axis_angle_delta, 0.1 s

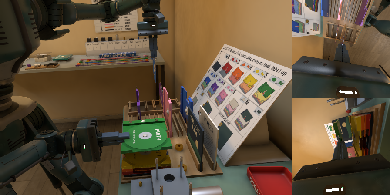R 387 26 92, 93 36 1, 0 1 -100, 0. L 381 367 251, 2 0 -100, -94 -35 -2, 0. Base. Camera 603 -435 421, -28 88 -39, 96 29 -5

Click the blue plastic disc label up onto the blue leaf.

right position: 0.0 -0.1 -0.1; rotation: -0.76 0.57 0.31 0.4; gripper: 0.0
left position: 3.5 -3.4 1.4; rotation: 0.36 -0.93 0.00 1.2
base: 0.0 0.0 0.0
